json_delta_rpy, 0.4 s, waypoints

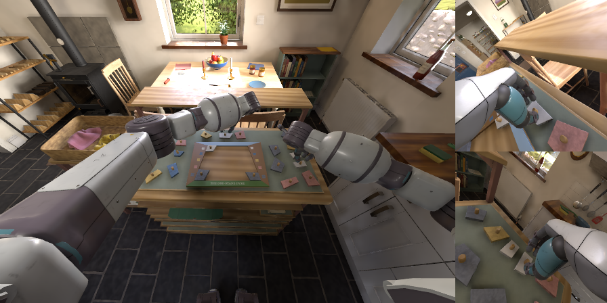R 616 -374 68, 1 -7 -100, 35 -93 7, 26, tips 21 35 153, 34 82 154, 9 81 154. L 836 10 69, 3 5 -100, -38 -92 -6, 27, tips 21 -34 153, 33 -81 155, 9 -82 155. Base. Head 0 49. Camera 136 0 663, 66 0 -75, 0 -100 0

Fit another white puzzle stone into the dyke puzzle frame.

{"right": {"position": {"x": 0.0, "y": -0.1, "z": 0.1}, "thumb": {"thumb_x": -0.2, "thumb_y": -0.3, "thumb_z": 0.1}, "index": {"index_x": -0.1, "index_y": 0.1, "index_z": 0.2}, "middle": {"middle_x": 0.0, "middle_y": 0.4, "middle_z": 0.1}}, "left": {"position": {"x": -3.9, "y": 3.1, "z": -15.8}, "grip": 0.13, "thumb": {"thumb_x": 0.0, "thumb_y": -5.0, "thumb_z": 0.0}, "index": {"index_x": 0.0, "index_y": 5.0, "index_z": 0.0}, "middle": {"middle_x": 0.0, "middle_y": 6.0, "middle_z": 0.0}}, "head": {"pan": 0.0, "tilt": -0.1}}
